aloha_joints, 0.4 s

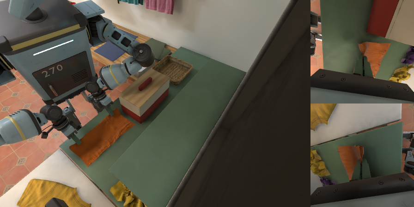R joints 93 40 -121 134 -150 74 12, 336 -152 48, 40 6 -92, -91 -12 -40, 2. L joints 96 16 -124 130 -139 85 45, 302 78 46, 39 5 -92, 91 14 40, 2. Torso joints 486. Base. Camera 872 -122 817, -44 45 -78, 70 71 1
[1.679, 0.278, -2.162, 2.266, -2.429, 1.482, 0.784, 0.02, 1.622, 0.702, -2.104, 2.341, -2.610, 1.293, 0.217, 0.02, 0.486, 0.000, 0.000, 0.000]

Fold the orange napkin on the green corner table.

[1.618, 0.233, -2.198, 2.262, -2.495, 1.537, 0.844, 0.00, 1.558, 0.702, -2.141, 2.358, -2.728, 1.323, 0.267, 0.05, 0.485, 0.000, 0.000, 0.000]
